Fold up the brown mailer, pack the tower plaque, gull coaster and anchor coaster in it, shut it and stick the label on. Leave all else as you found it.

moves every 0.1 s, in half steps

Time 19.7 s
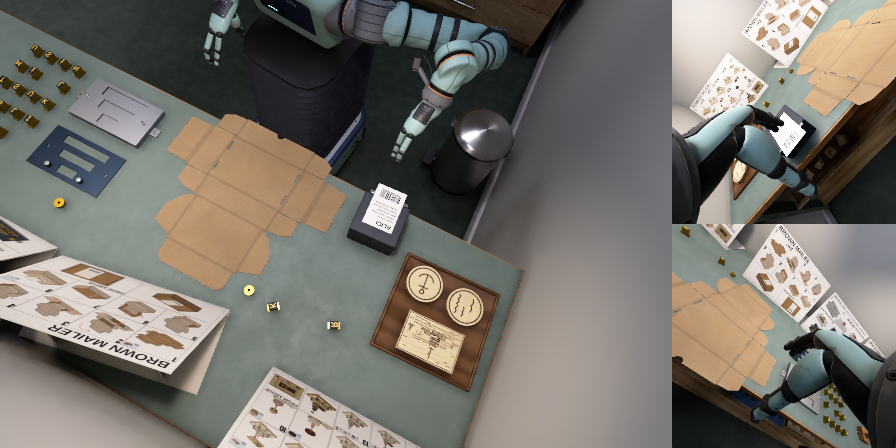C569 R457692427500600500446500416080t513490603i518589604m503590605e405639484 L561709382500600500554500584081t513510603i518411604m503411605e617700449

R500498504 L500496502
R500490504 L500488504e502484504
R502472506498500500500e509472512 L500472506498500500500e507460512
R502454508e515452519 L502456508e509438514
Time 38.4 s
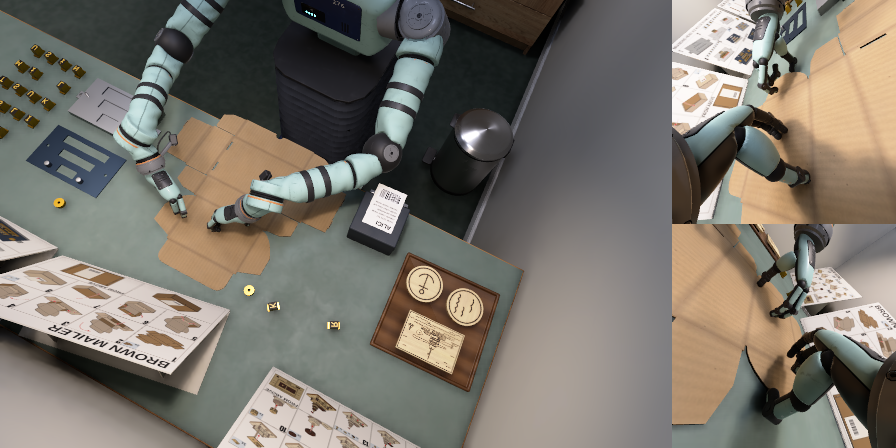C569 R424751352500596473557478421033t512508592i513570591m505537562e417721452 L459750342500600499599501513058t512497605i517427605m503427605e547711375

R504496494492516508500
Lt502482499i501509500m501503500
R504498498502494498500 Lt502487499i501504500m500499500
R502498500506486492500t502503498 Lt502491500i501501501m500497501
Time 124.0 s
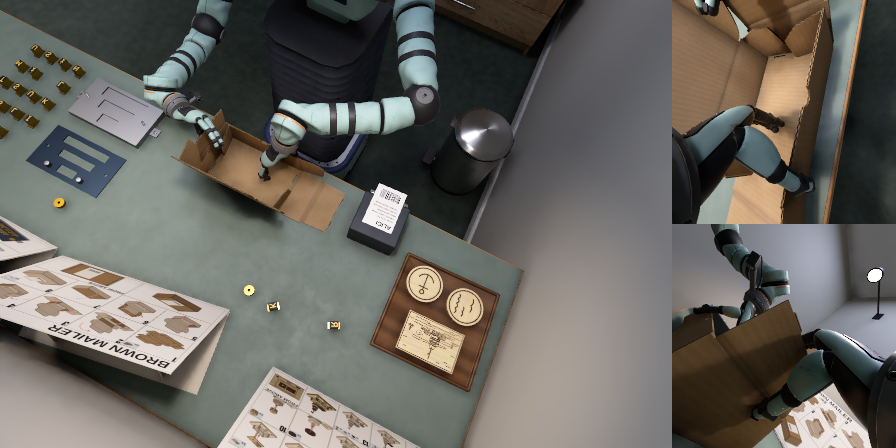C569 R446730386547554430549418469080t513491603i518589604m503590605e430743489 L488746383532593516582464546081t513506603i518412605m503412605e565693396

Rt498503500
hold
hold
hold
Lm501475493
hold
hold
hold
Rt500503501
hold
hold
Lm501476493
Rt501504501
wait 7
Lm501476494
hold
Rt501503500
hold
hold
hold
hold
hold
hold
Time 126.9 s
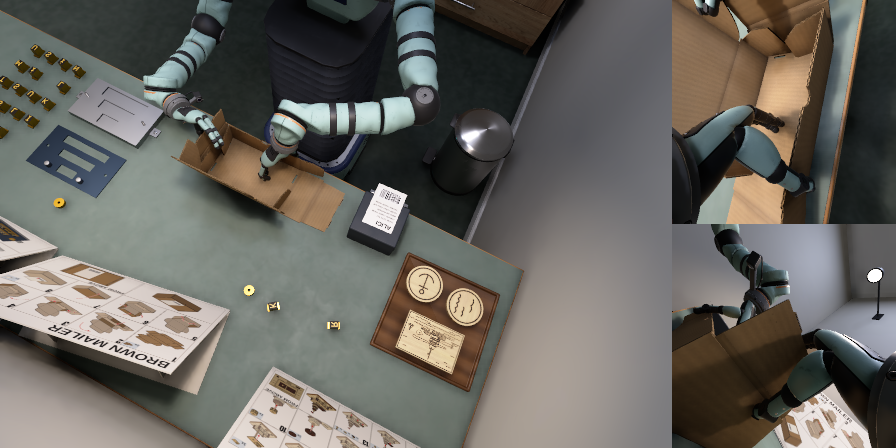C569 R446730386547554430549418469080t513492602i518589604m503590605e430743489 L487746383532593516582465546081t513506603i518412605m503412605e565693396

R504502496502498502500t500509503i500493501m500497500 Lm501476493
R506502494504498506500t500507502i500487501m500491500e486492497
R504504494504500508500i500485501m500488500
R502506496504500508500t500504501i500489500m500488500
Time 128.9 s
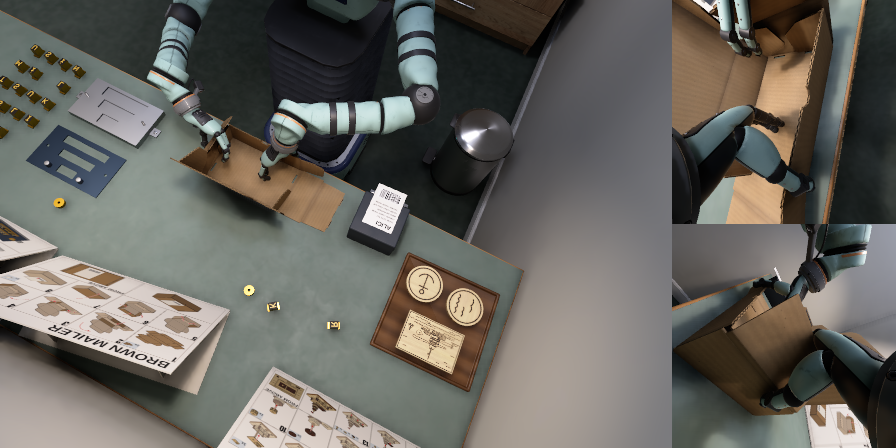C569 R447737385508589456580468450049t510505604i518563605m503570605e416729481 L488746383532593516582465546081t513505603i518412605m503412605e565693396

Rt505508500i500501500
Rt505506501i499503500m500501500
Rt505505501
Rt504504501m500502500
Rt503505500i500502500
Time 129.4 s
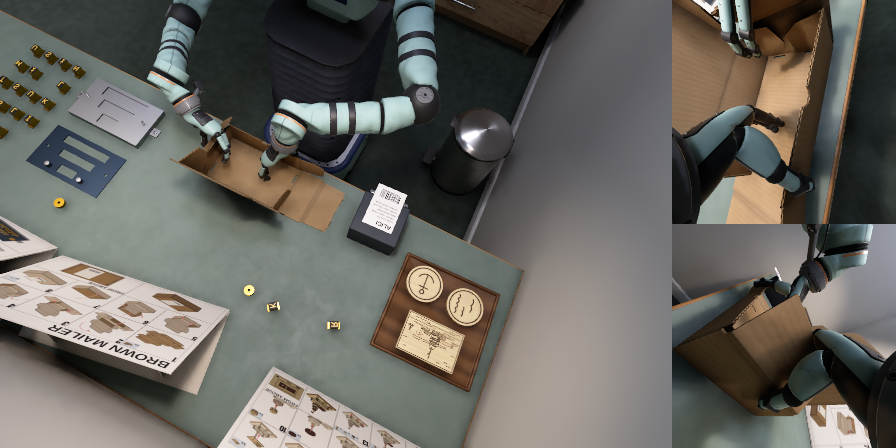C569 R447737385508589455581468450054t511502605i517566605m503571605e416729481 L488746383532593516582465546081t513505603i518412605m503412605e565693396

Rt502511500i501498500m500499500 Lt499497502i500502500m501488498
Rt502519499i500493499m500496499 L504508504t499494503i500507501m500504501
Rt502525498i500488498m500494499 L506490508t499495502i500511501m500512501
Rt502523498i500492498m500496499 L507470510t500498501
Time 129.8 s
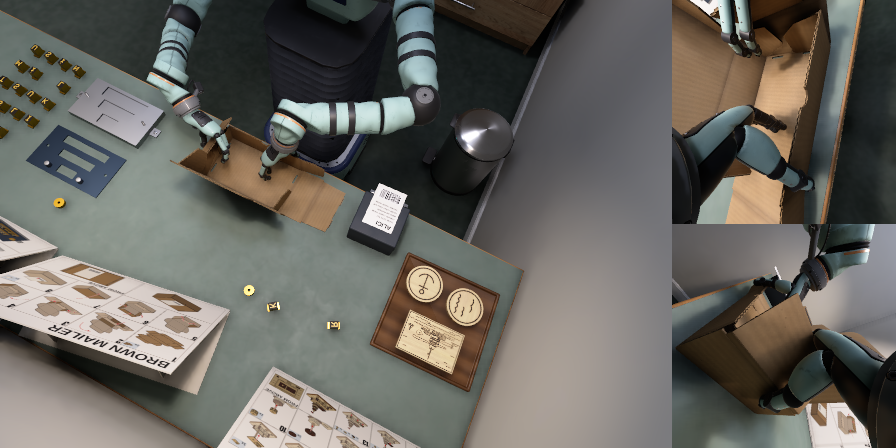C569 R447738384508589456580468450045t511506604i517560604m504568605e416729481 L488745383533593518581462545074t513503605i518420607m503414605e566692396

Rt502517499i500496500m500496500 L507452512504502498500t500501500i500504498m500512500
Rt500504500i500498501m500495500 L514450503500512504500i500505498m500511499
Rt499497501i500501502m500497501 L517456485496524508500i500508499m500512499
Rt499499500i500499500m500497500 L517464473497530510500t500498500i500504500m500505500
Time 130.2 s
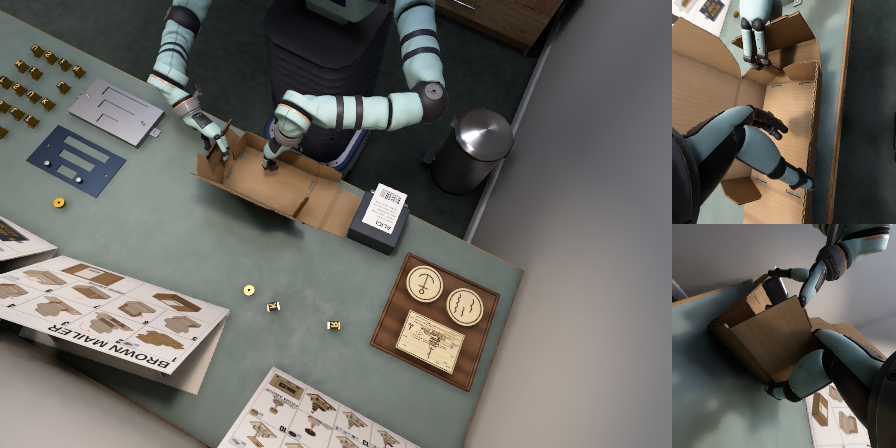C569 R447738384508589456580468450028t513519604i517556605m504563605e417730482 L490735382532594514586465537062t513504605i518428605m503430605e569687396

Rt499501500i500498500m500497500 L516470469497530512500t500480501i500510500m500503500
Rt500493500i500507500m500506500 L513478471495530512500t500498499i500504500m500502500
Rt501501500i500499500m500498500 L509484476493528514500t500496499i500504500m500504500
Rt501493500i500505500m500504500 L507488478493528514500t500497499i500501500
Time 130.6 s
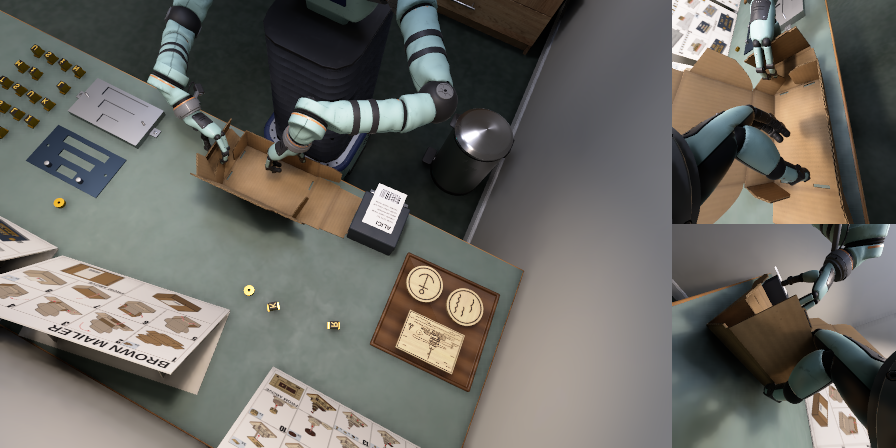C569 R447738384508589456580468450034t512515604i517559605m504565605e417730482 L493730375524597503595475517049t513496605i518435605m503434605e575688397

Rt500498500i500507500m500501500 L505492478491528515500t500491499
Rt500492500i500513500m500508500 L503496480491528516500t500497500i500503500m500501500
Rm500506500 L501498486495518512500t501483498i500512498m500506499
L500500496498506504500t500497500i500499500m500500501
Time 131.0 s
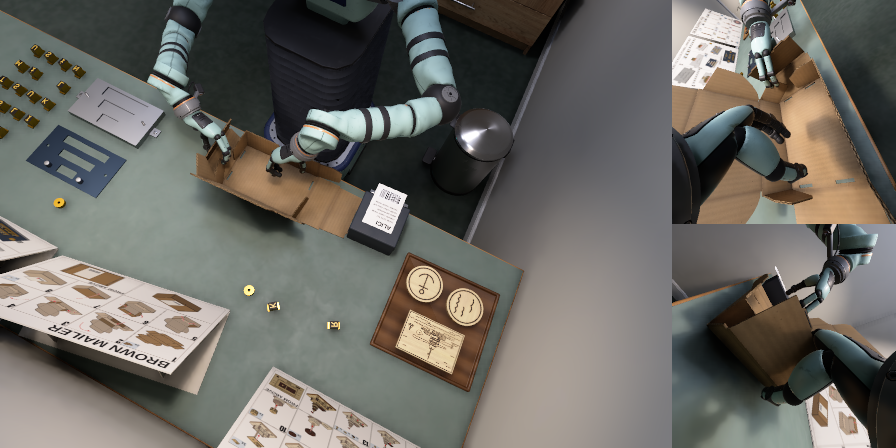C569 R447738384508589456580468450046t513510604i517568605m504570605e417730482 L493729370513599494599487500038t513489604i518439605m503437605e577692398

L500500502t500490499i500503500m500502500
Lt500502501i500493501m500497501
R500496502 L500496502500502500500m500498500
L500494496496508506500
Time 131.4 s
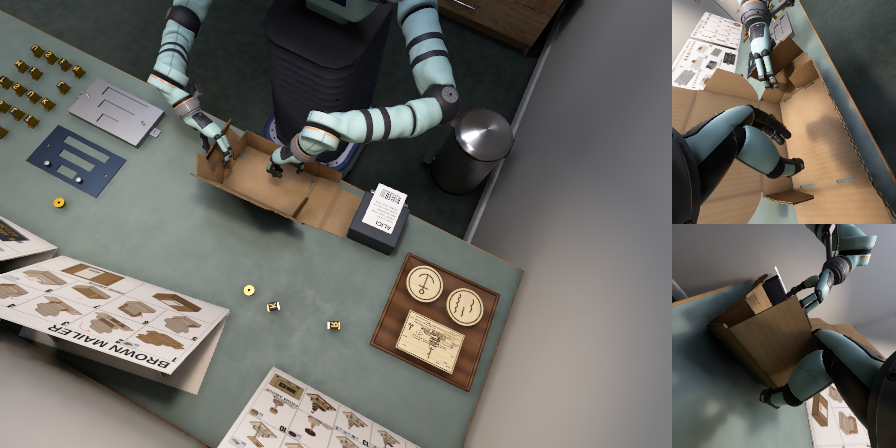C569 R447738384508589456580468450050t513508604i517570605m503571605e417730482 L493730370513599494599487498034t513484605i518437605m503437605e577692398

L499494490495516510500t500502500
L499494486495520510500
L499494486493520512500
L501496484491524515500
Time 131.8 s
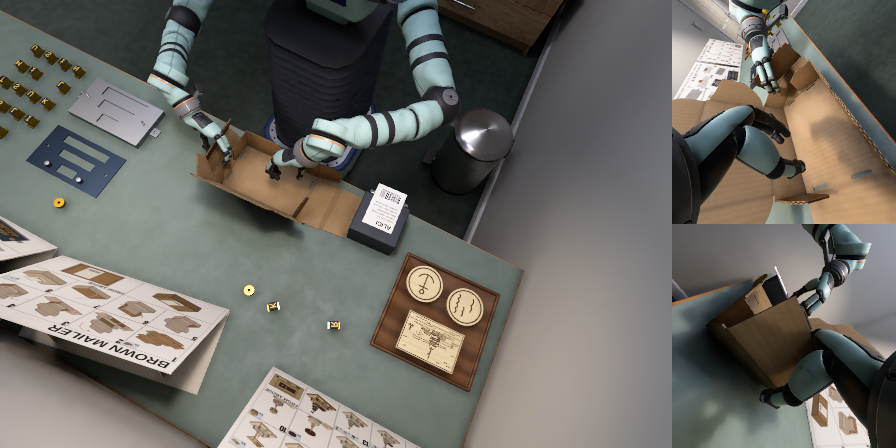C569 R447738384508589456580468450050t513508604i517570605m503571605e417730482 L493729367503599488599495485037t513485605i518436605m503436605e578694398

L501498482491526516500
L501506480493524514500
L503510482493522512500
L502506492494514508500
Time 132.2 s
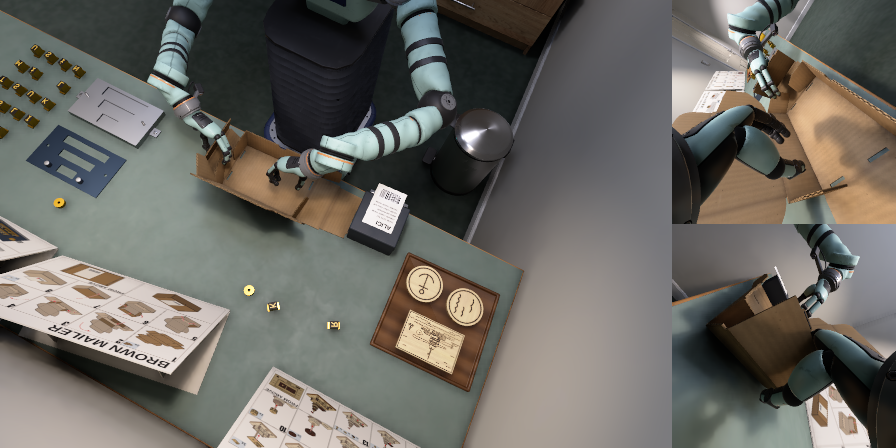C569 R447738384508589456580468450050t513508604i517570605m503571605e417730482 L493730362489598483594504466037t513486605i518436605m503436605e578699399

L500500500
R500498504
hold
L502500502t500496500i500503500m500503500
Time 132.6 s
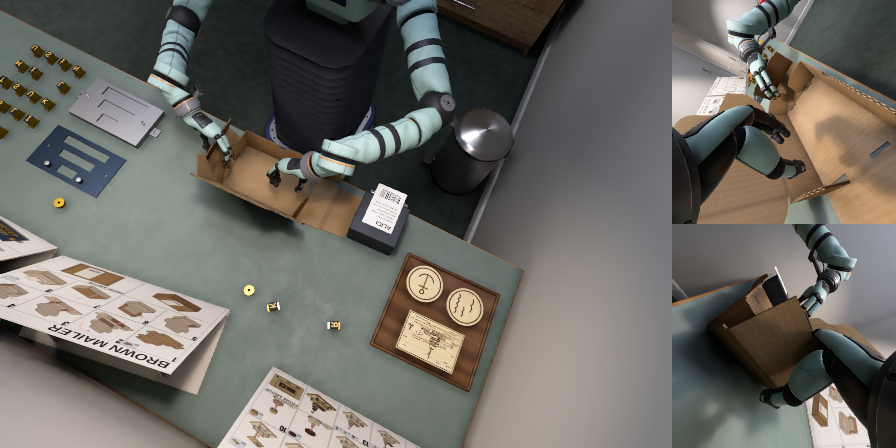C569 R447738384508589456580468450050t513508604i517570605m503571605e417730482 L493730361488598482593505465037t513486605i518436605m503436605e578700400

L516510495500498500500t500494500i500505500m500505500
L526522491500496500500i500505500m500505500
L520530495500496500500t500495500i500505500m500505500
L506530500t500495500i500505500m500505500
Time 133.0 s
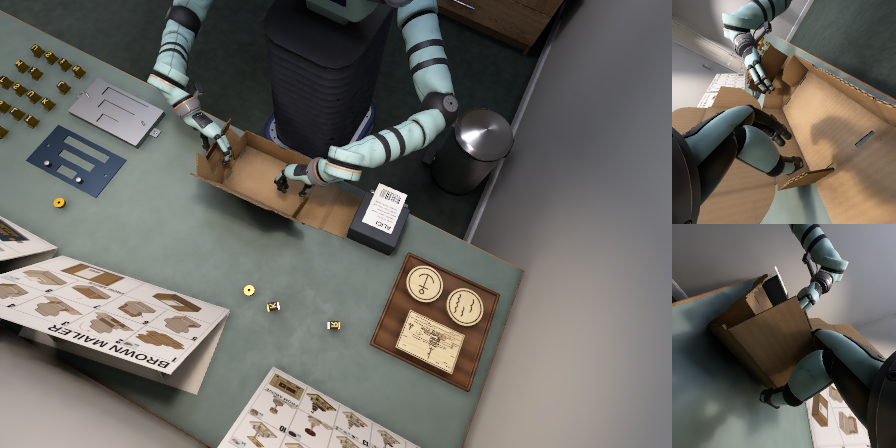C569 R447738384508589456580468450050t513508604i517570605m503571605e417730482 L497735360488598482594505467026t513480605i518441605m503441605e580702401

L500526502t500495500i500505500m500505500
L500520502t500495500i500505500m500505500
L500512504t500496500i500505500m500505500
L500504504t500495500i500505500m500505500
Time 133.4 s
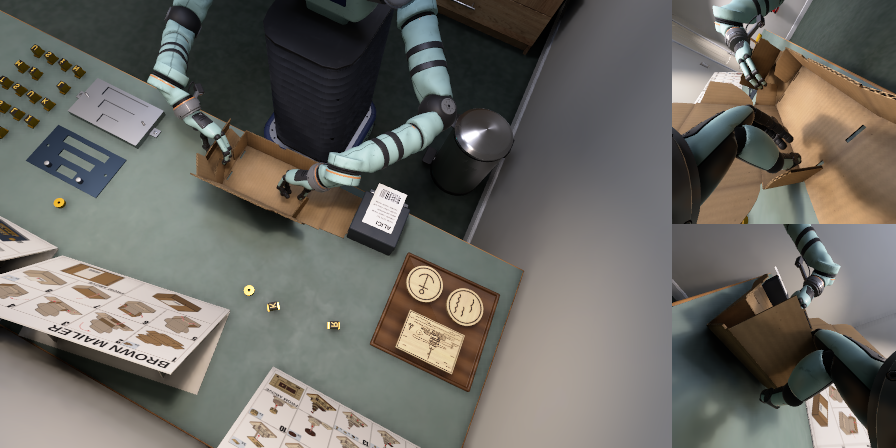C569 R447738384508589456580468450050t513508604i517570605m503571605e417730482 L497740360488598482594505467015t513475605i518447605m503447605e580705402

L500500502t500495500i500506500m500505500
Lt500495500i500506500m500506500
Lt499495500i500506500m500506500
Lt499495500i500506500m500506500
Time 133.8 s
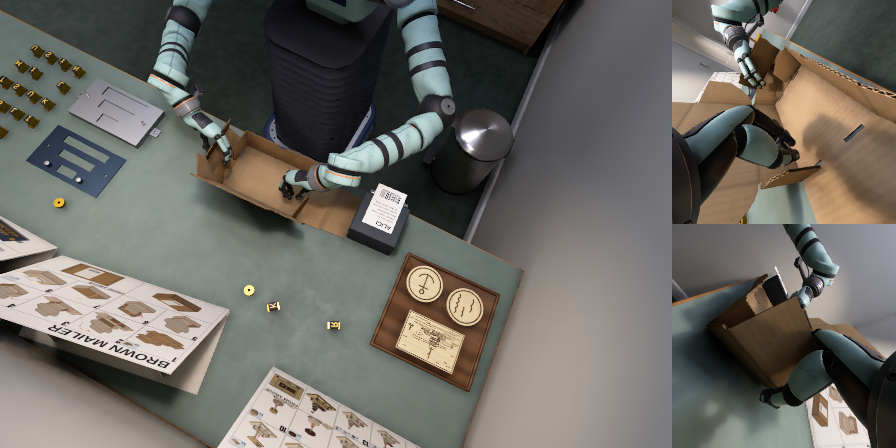C569 R447738384508589456580468450050t513508604i517570605m503571605e417730482 L497741360488598482594505467003t513469605i518453606m503454606e580705402

Lt500494500i500505500m500505500
L498498504t500495499i500504499m500502499
L498500508t502486494i499511495m501505497
L501504514t502481491i498513494m501507496
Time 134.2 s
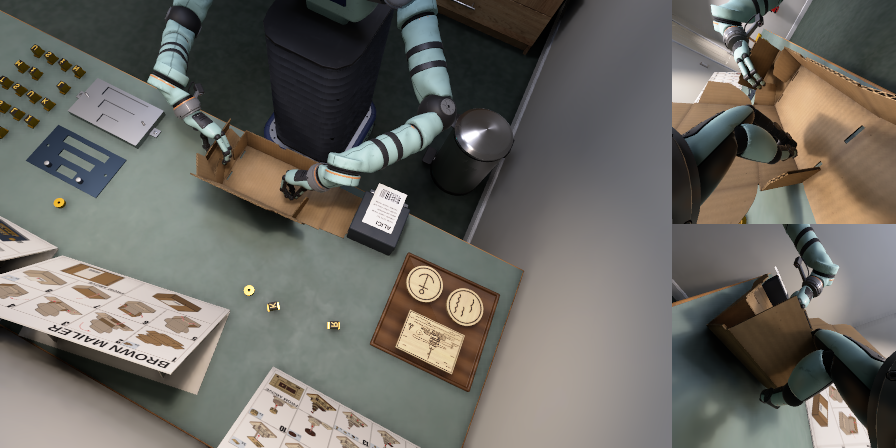C569 R447738384508589456580468450050t513508604i517570605m503571605e417730482 L496741360488598482594505467000t512464604i518458605m503458605e580705402

L501508516t502482492
L499508514t502491497i500507497m500503499
L499510512t502498499i503503499m499500500
L499510510t501498499i503502500
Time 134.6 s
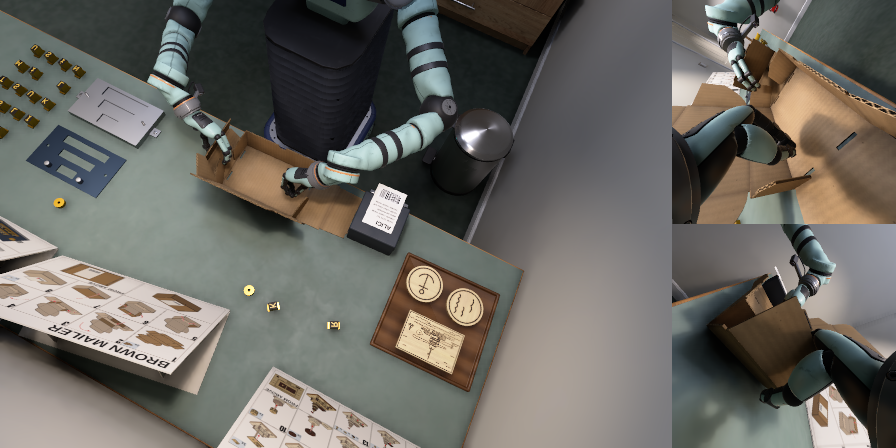C569 R447738384508589456580468450050t513508604i517570605m503571605e417730482 L496744363488598482594505467000t512464604i517458605m504459605e582707403

L498504508
hold
L500498502i500503499
hold
hold
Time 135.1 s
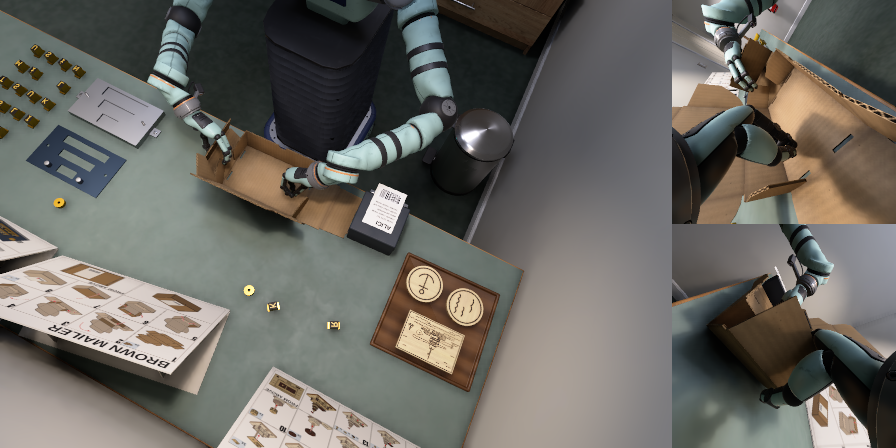C569 R447738384508589456580468450050t513508604i517570605m503571605e417730482 L496745363488598482594505467000t512465604i518458606m503459605e582708403

L500498502
L500502502
hold
L500500502
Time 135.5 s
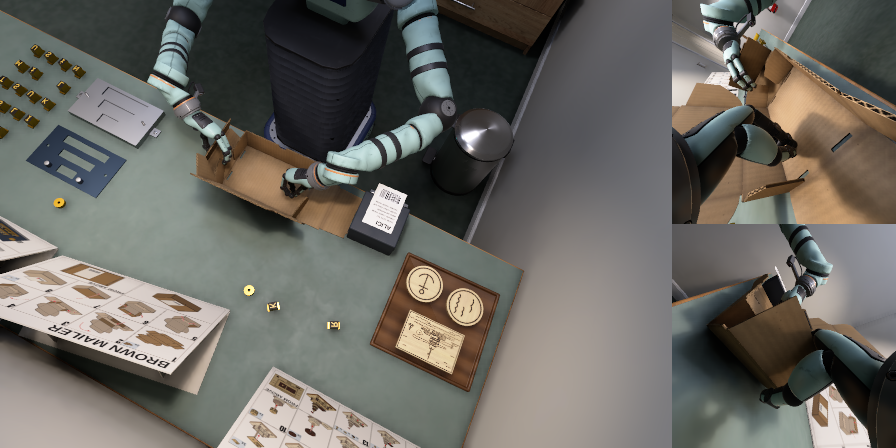C569 R447738384508589456580468450050t513508604i517570605m503571605e417730482 L496746363488598482594505467000t512465604i518458606m503459605e582708403

L500500504
L500500504
hold
L500498502
hold
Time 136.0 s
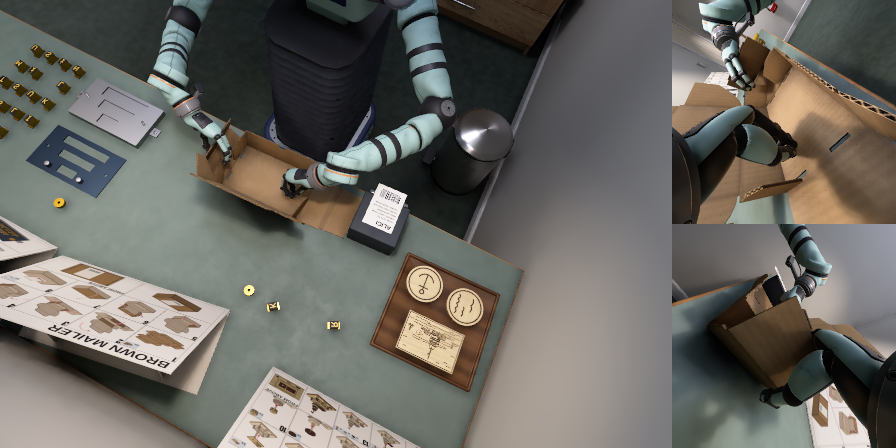C569 R447738384508589456580468450050t513508604i517570605m503571605e417730482 L496747363488598482594505467000t512465604i518458606m503459605e582708403

hold
R516500495504496508500 L498492500
R529504486509494518500 L498488500
R524510491511496523500 L500490500t501497499
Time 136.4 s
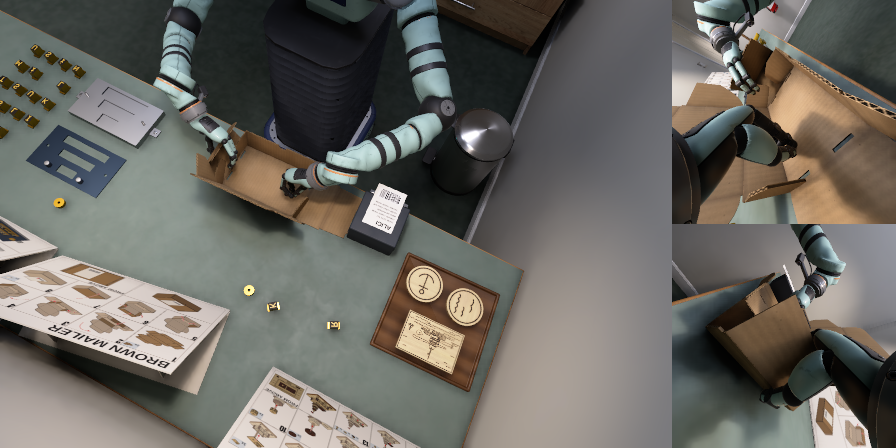C569 R451740382502592460584477451050t513508604i517570605m503571605e418727478 L496746363488598482594505467000t512465604i518458606m503459605e581708403

R512510497513498523500
R502506500509500516500
R500500502
hold
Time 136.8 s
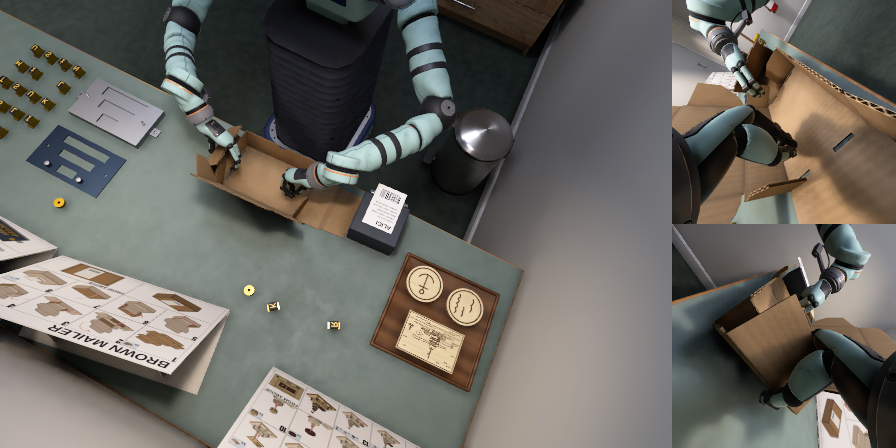C569 R451741382493593465586488450052t512506604i517570605m503571605e418724475 L496745363488598482594505467000t512465604i518457606m503459605e581708403

hold
Rt500499500i500503500m500502500 L500470502
R502498504t501493500i500508500m500508500 L502442502t500503500i500497501m500495501
R502496502t501486500i500514500m500513500 L508434496t500514501i501486501m500487501
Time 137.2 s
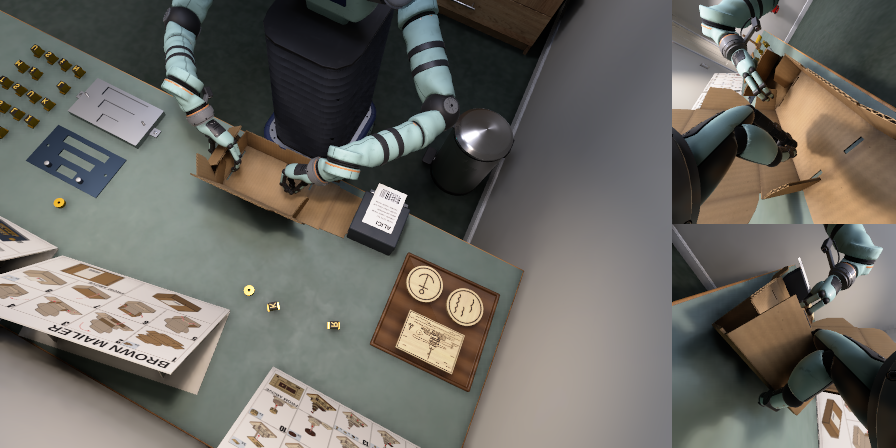C569 R452741382493593465586488450060t513503604i517575605m503575605e418724475 L497738363488598482594505467000t512466604i519456606m503457605e582705402

R504496502t501481497i500513500m500516500 L515436487t500521500i501480500m499479501
R504496500498500498500t500488498 L529454474i499481499m500485500
R504496500498500496500t500495499i500506499 L538474466m501488500
R504494500496500494500 L527488479
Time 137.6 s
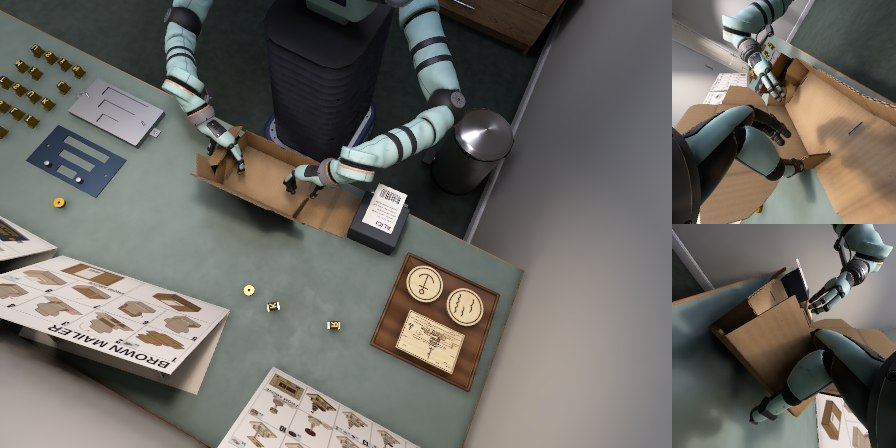C569 R453741382495593464586485451080t513488603i517588605m503589605e419724475 L503730357488598482594506467035t512485604i518436606m503438606e584699401

R502494500494500492500 L510494493i500499500
R500492502493500488500t500501500 Lm500499500
R500490504491500482500
R498488504487502477500
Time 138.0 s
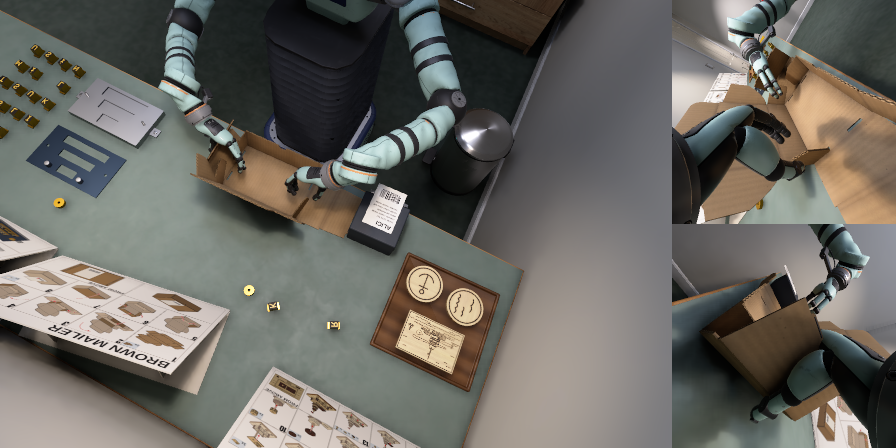C569 R453739381505591458583473452080t513489603i517590604m503589605e419727477 L503729356488598482594505467037t512486604i518436606m504436606e584699401

R498486504487500473500
R496486504486500471500
R494486506486500471500
R492486508486500471500
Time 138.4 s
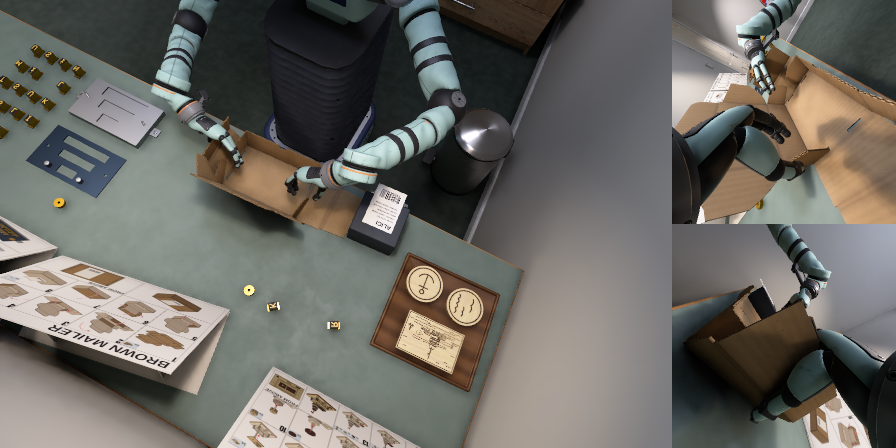C569 R453737382525583449575450456080t513489603i517590604m503589605e420732481 L503729356488598482594505467037t512486604i518436606m504436606e584699401

R492488508486500471500
R490488509487500473500
R490488509487500473500
R492492508489498477500
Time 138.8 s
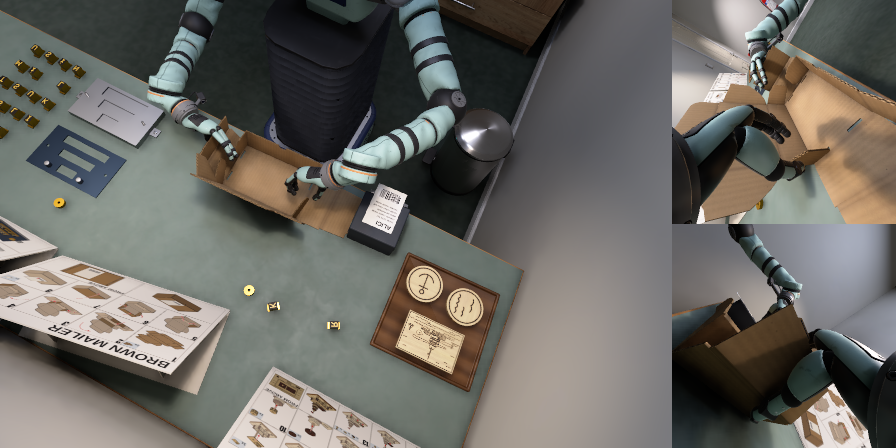C569 R452734383541570442562432462080t513489603i517590604m503589605e423737485 L503729356488598482594505467037t512486604i518436606m504436606e584699401

R492494508493498482500
R496496506495500490500
R500496502498500496500
hold
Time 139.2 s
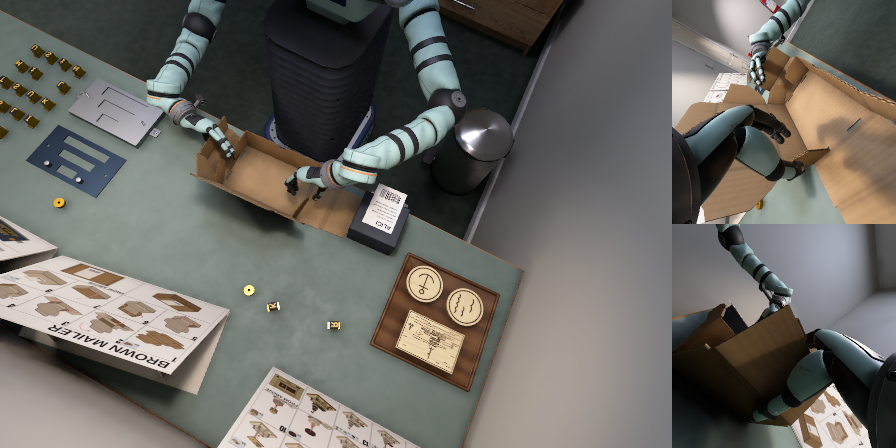C569 R451734383546566440557427464080t513489603i517590604m503589605e425739486 L503729356488598482594505467037t512486604i518436606m504436606e584699401

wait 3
R500496504t500501500
R500494506
R500494506
hold
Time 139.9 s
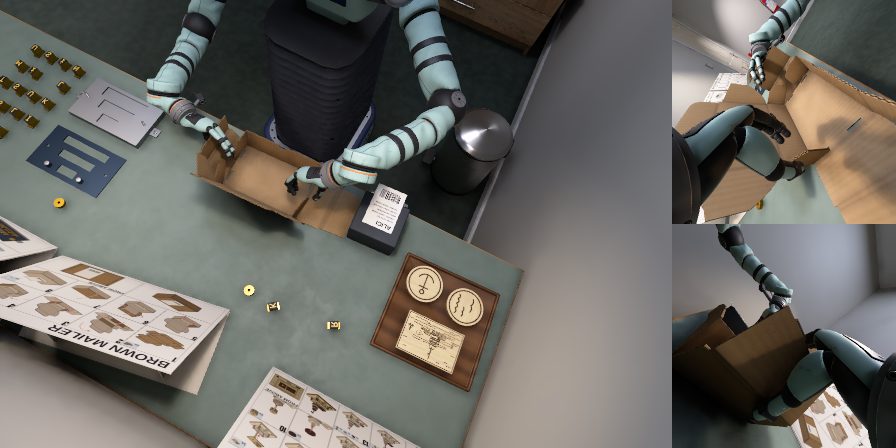C569 R451733384546566440558427464080t513490603i517590604m503589605e425739486 L503730356488598482594505467037t512486604i518436606m504436606e584699401

R500496504
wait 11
Rt500499500
hold
hold
hold
Rt500501501
hold
hold
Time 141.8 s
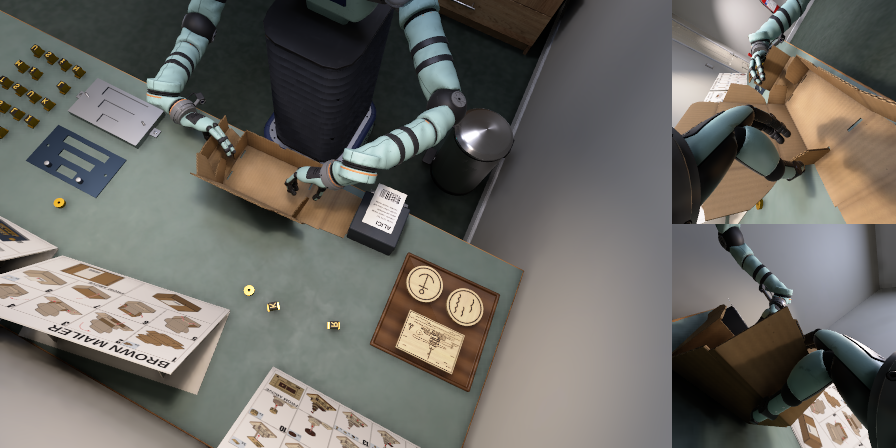C569 R451733384546566440558427464080t513489603i517590604m503589605e425739486 L503729356488598482594505467037t512486604i518436606m504436606e584699401

hold
Rt500501500 L498512506t501498501i500503500m500503500
L498530508500498500500t501495501i500506500m500506500
Rt500501500 L500534506
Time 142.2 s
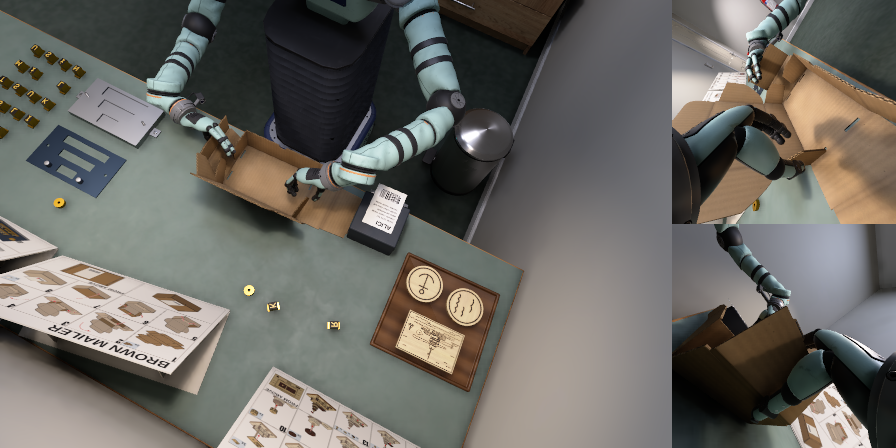C569 R451733384546566440558427464080t513490603i517590604m503589605e425739486 L503732357488598482594505467035t512485604i518437606m504437606e584701402

L500530504t500495500i500506500m500506500
Rt500499500 L500526502t500495500i500506500m500506500
L498518502t500495500i500506500m500506500
L500510504t500495500i500507500m500506500
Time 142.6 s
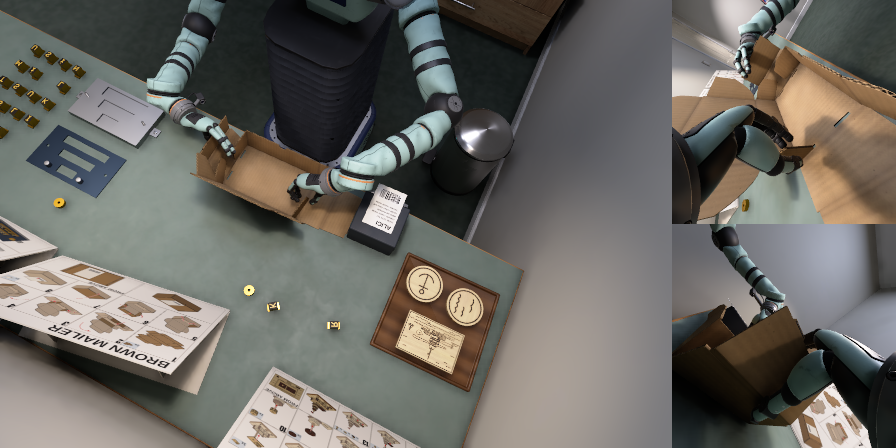C569 R451733384546566440558427464080t513489603i517590604m503589605e425739486 L503740357488598482594505468020t513479605i518446606m504446606e584704403

Rt500501500 L500504504t500495500i500507500m500506500
L500500502t500495500i500507500m500506500
Lt500495500i500507500m500506500
Lt500494499i500507499m500506499
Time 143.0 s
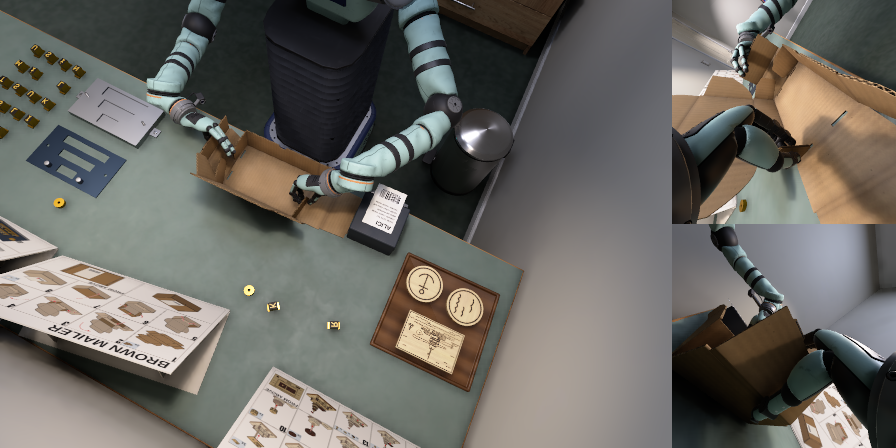C569 R451733384546566440558427464080t513490603i517590604m503589605e425739486 L503741357488598482594505468007t513473605i518453606m504453606e584705403

Lt500494500m500506499
Lt500497499i499503499m500501499
L500496504t501487495i499508496m500505497
L500500508t503476488i498516492m500509494
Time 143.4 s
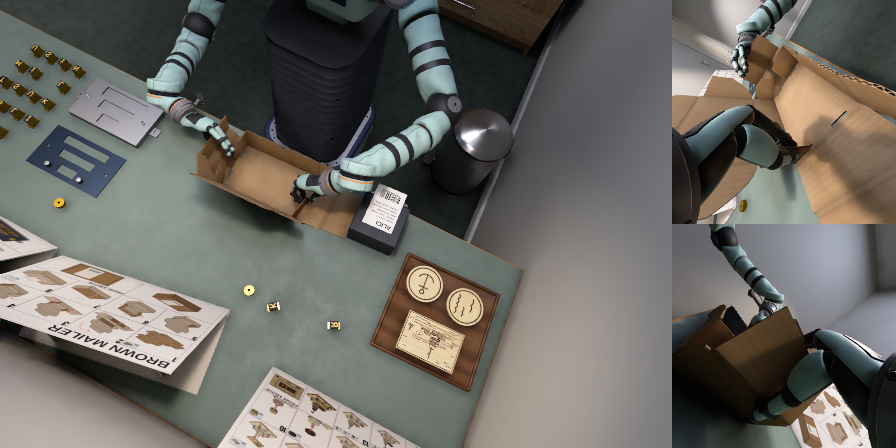C569 R451733384546566440558427464080t513490603i517590604m503589605e425739486 L503741357488598482594505467001t513470604i518459605m504454606e584705403

L501504512t504468483i497521488m501513493
L501508512t505470483
L503510512
L503512514
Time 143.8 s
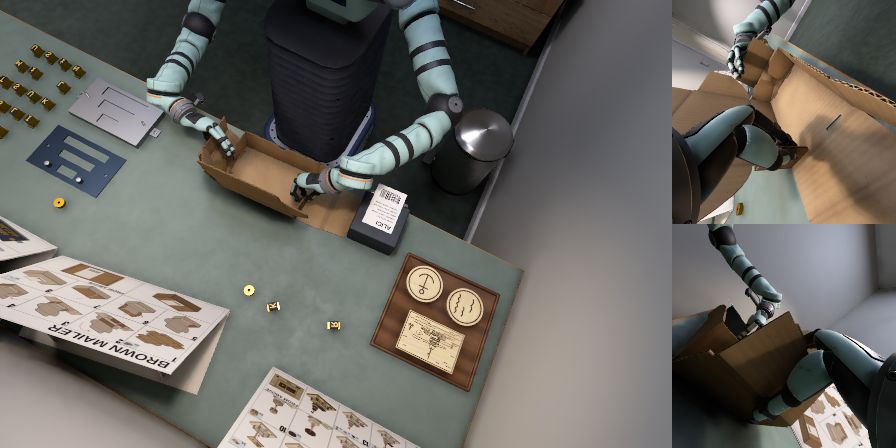C569 R451733384546566440558427464080t513490603i517590604m503589605e425739486 L503743359488598482594505467000t512468604i518460605m501456605e585706404

L503514512
L502508508
hold
L500500502
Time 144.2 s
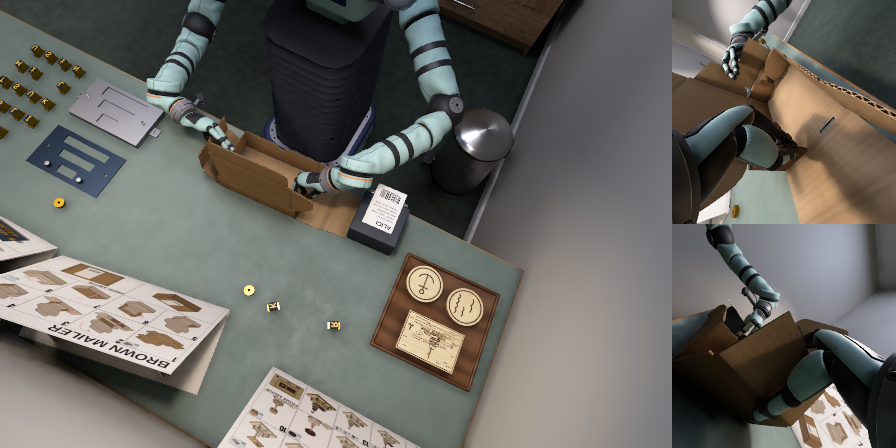C569 R451733384546566440558427464080t513490603i517590604m503589605e425739486 L503745360488598482594506467000t512468603i518460605m501456604e586707404

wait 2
Lt505471484i497521487
hold
L502502502
L502504502
L500508502
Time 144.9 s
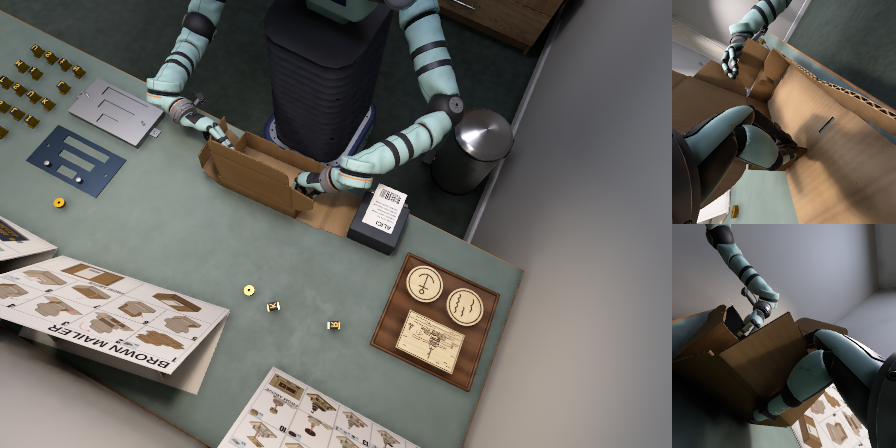C569 R451733384546566440558427464080t513490603i517590604m503589605e425739486 L504745361488598482594506467000t512468603i518460605m501456604e586707405

L500508502
L500508500
L500508500
L500508500
L500510500
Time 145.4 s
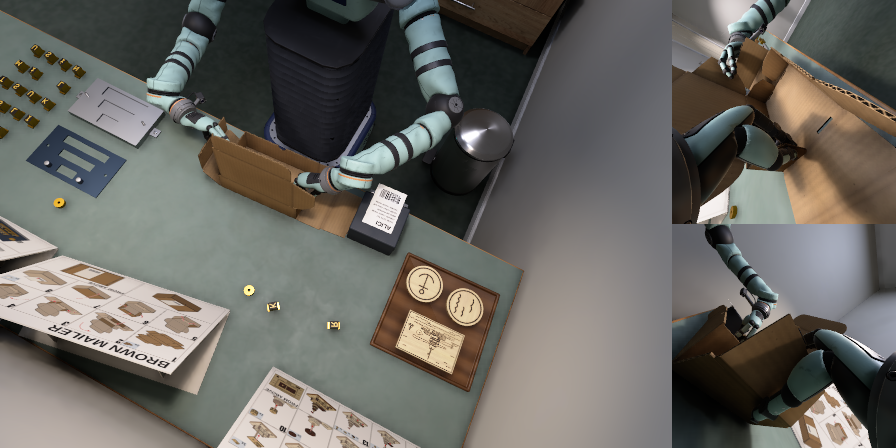C569 R451733384546566440558427464080t513489603i517590604m503589605e425739486 L503746361488597481594506467000t512468603i518460604m501457604e586708405

hold
hold
L500512500
hold
hold
hold
hold
hold
hold
hold
hold
hold
Li498522487
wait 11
L502512500
hold
hold
hold
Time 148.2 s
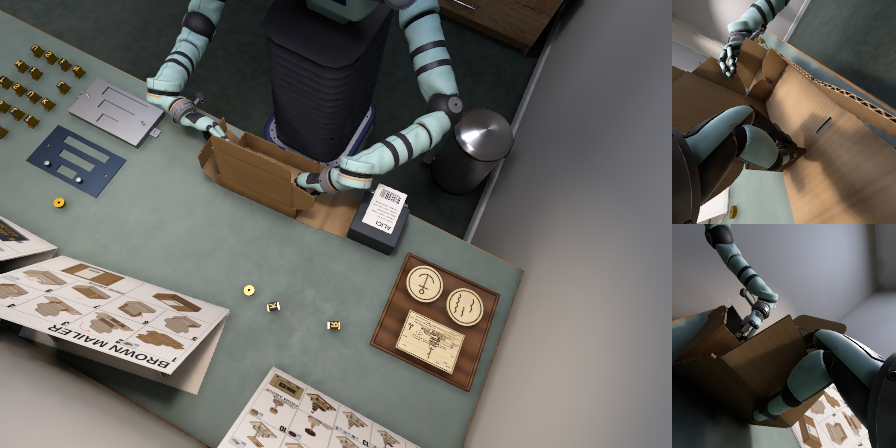C569 R451733384546566440558427464080t513489603i517590604m503589605e425739486 L503746361488597481594506467000t511468603i517460605m501457604e586708405

hold
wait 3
L500498500
L500496498t506471484i498523486
L498492494
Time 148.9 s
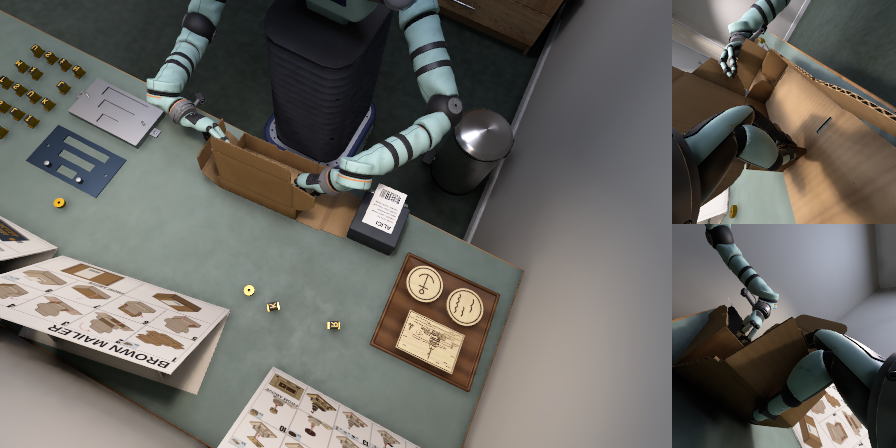C569 R451733384546566440558427464080t513489603i517590604m503589605e425739486 L503746360488598482594505467000t512468603i517460605m501457604e585708404

L498486494
L496486494
L496488494
L498492496
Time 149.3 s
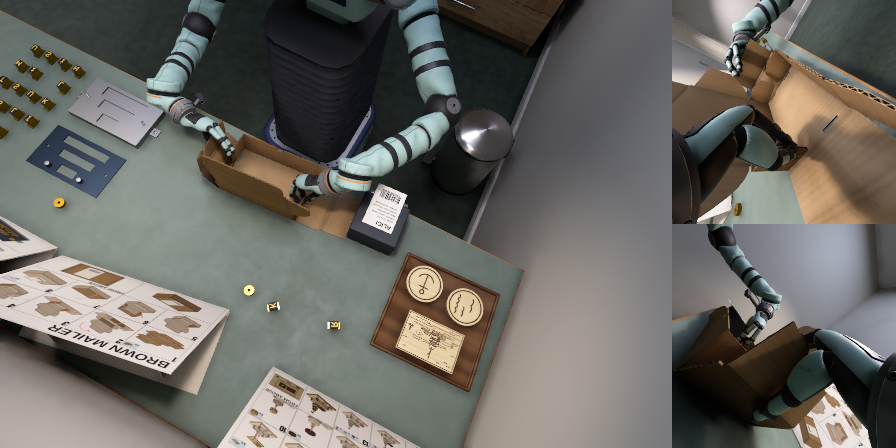C569 R451733384546566440558427464080t513489603i517590604m503589605e425739486 L503743358488598482594505467000t512468603i517460605m501457605e584706403

hold
hold
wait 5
Li498524485m503512493
hold
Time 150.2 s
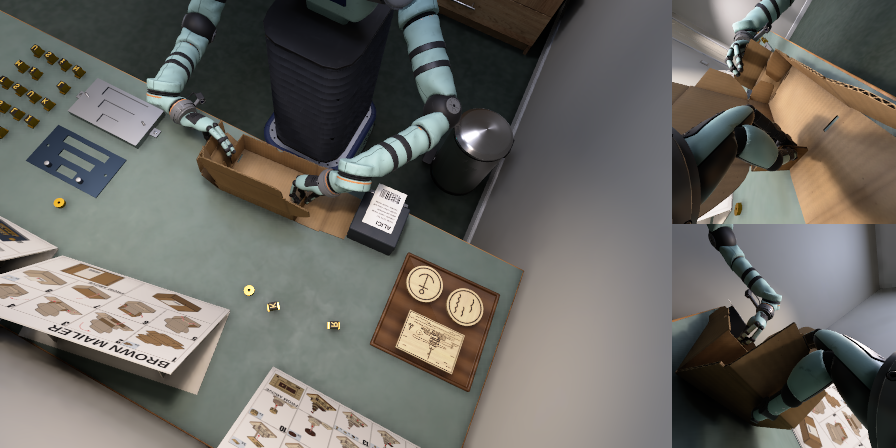C569 R451733384546566440558427464080t513489603i517590604m503589605e425739486 L503743358488598482594505468000t512468603i517460605m503457605e584706403

Lm502511494
Lm500508495
Lm499506497
Lt506470484m498504498
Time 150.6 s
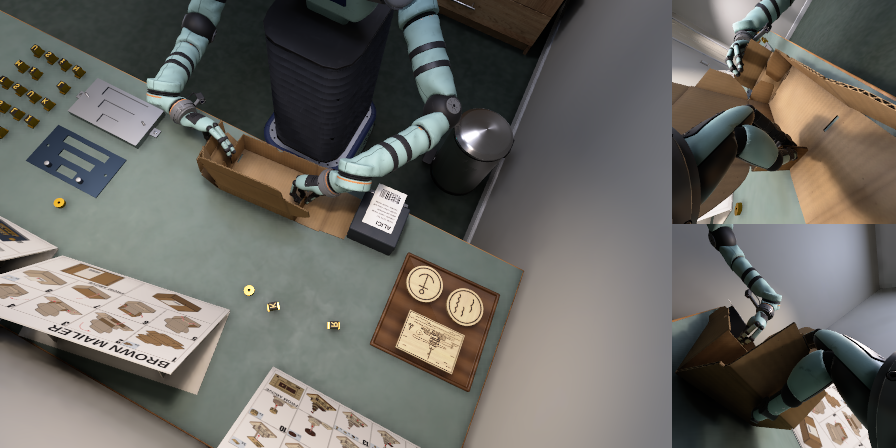C569 R451733384546566440558427464080t513489603i517590604m503589605e425739486 L503743358488598482594506468000t512468603i517460605m504457605e584706403

Lm500508496
hold
hold
Lm501510495
hold
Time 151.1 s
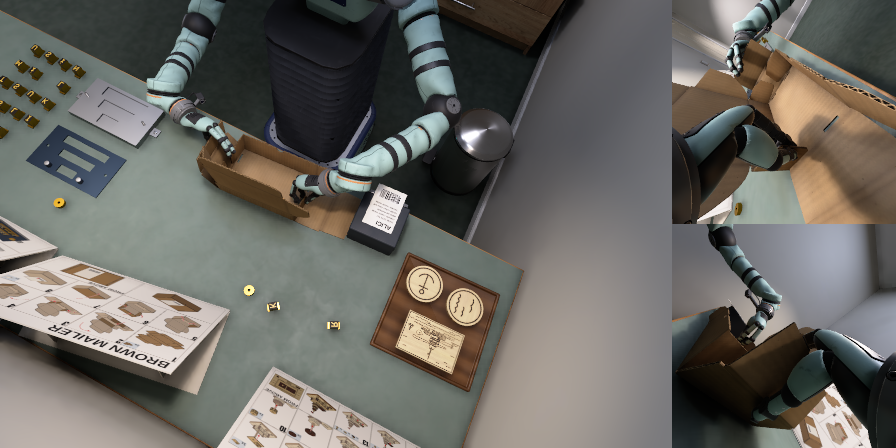C569 R451733384546566440558427464080t513489603i517590604m503589605e425739486 L503743358488598482594505468000t511469603i517460605m502457605e584706403

Lm503510494
hold
hold
hold
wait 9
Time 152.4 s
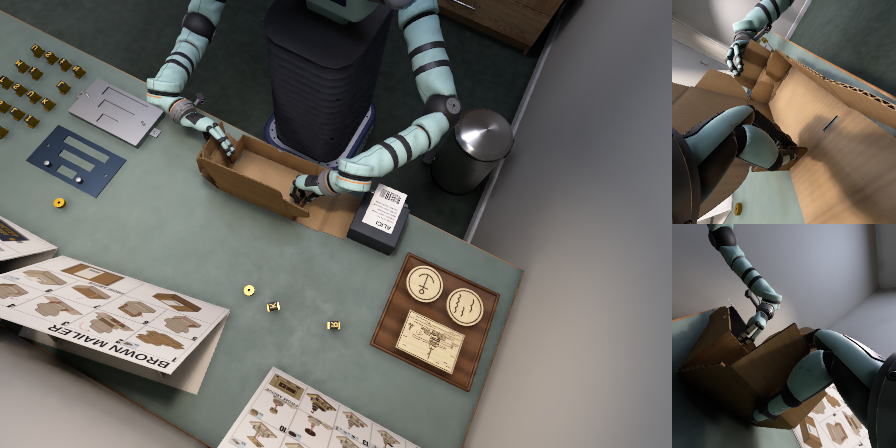C569 R451733384546566440558427464080t513489603i517590604m503589605e425739486 L503743358488598482594505467000t511469604i517461605m503457605e584706403

hold
Lt507470484m501509495
L500494502
L498490500
L498488500m503511494
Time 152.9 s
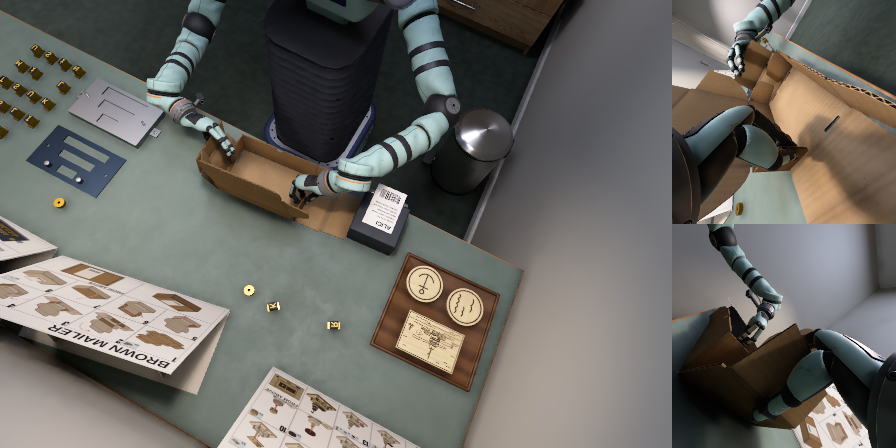C569 R451733384546566440558427464080t513489603i517590604m503589605e425739486 L502743358488598482594505467000t511469604i517461604m501457605e583706403

L498488500
L498488500
Lm500507496
hold
